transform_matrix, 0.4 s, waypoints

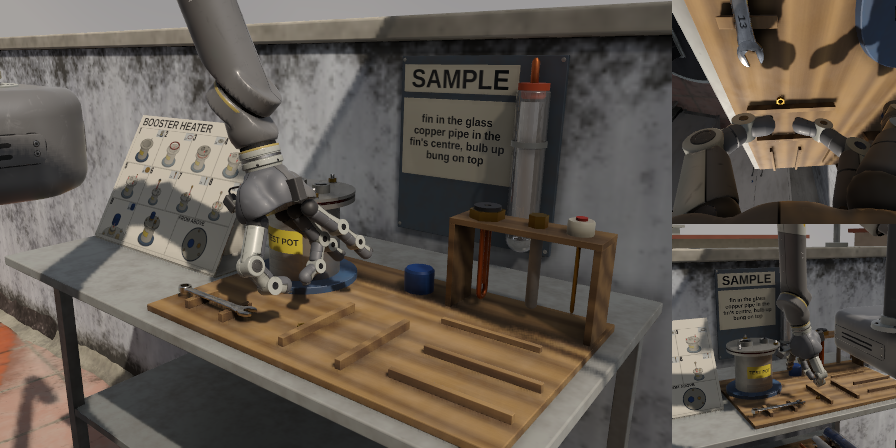R 493 65 75, 9 -28 -96, 100 7 7, 21, tips 0 -23 158, 30 124 157, 0 21 160, -30 125 157. Base. Camera -30 -565 385, 67 70 -26, 72 -69 0
matrix: -0.043 0.995 0.090 0.493 0.957 0.067 -0.282 0.065 -0.287 0.074 -0.955 0.075; gripper: 0.021; thumb: 0.000 -0.023 0.158; index: 0.030 0.124 0.157; middle: 0.000 0.021 0.160; ring: -0.030 0.125 0.157
base: 0.000 0.000 0.000

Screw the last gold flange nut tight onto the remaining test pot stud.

matrix: -0.099 0.990 0.099 0.490 0.947 0.124 -0.295 0.061 -0.305 0.065 -0.950 0.036; middle: 0.000 0.021 0.161; ring: -0.030 0.124 0.157
